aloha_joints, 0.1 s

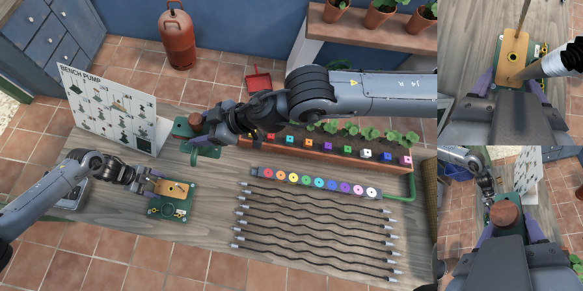R joints 93 47 -100 124 -35 -9 95, 456 -11 384, 29 67 -69, 92 -39 0, 60. L joints 53 42 -88 73 -57 20 2, 406 186 66, -25 -58 -78, -92 39 0, 69. Torso joints 593. Base. Camera 214 -12 880, 35 -8 -93, -21 -98 0
[0.921, 0.735, -1.539, 1.283, -0.998, 0.352, 0.042, 0.74, 1.615, 0.818, -1.749, 2.163, -0.618, -0.162, 1.651, 0.64, 0.593, 0.000, 0.000, 0.000]

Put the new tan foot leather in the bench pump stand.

[0.924, 0.732, -1.540, 1.276, -1.000, 0.356, 0.041, 0.76, 1.618, 0.827, -1.745, 2.166, -0.613, -0.155, 1.650, 0.53, 0.594, 0.000, 0.000, 0.001]
